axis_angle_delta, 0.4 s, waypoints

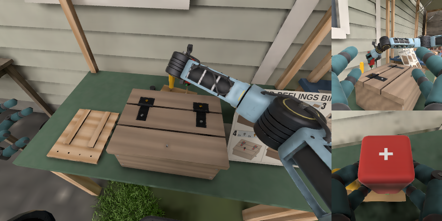R 696 -13 196, 77 -19 -62, -23 -97 1, 35, tips 19 -26 131, 19 26 131, -19 26 130, -19 -26 131. L 274 376 314, 54 -78 30, -82 -57 0, 80, tips 19 48 131, 19 -48 131, -19 -48 131, -19 48 131. Base. Head 8 49. Camera 125 13 581, 65 9 -75, 14 -99 0

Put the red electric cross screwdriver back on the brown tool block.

right position: 0.4 0.1 -0.8; rotation: 0.37 0.65 0.67 1.0; gripper: 2.2; thumb: 0.0 2.1 -0.7; index: 0.0 -3.4 -1.5; middle: 0.1 -3.4 -1.5; ring: 0.1 3.4 -1.5
left position: 0.4 0.1 0.0; rotation: -0.01 1.00 -0.05 0.2; gripper: 7.9; thumb: 0.0 0.0 0.0; index: 0.0 0.0 0.1; middle: 0.0 -0.1 0.1; ring: 0.0 0.1 0.0
base: 0.0 0.0 0.0
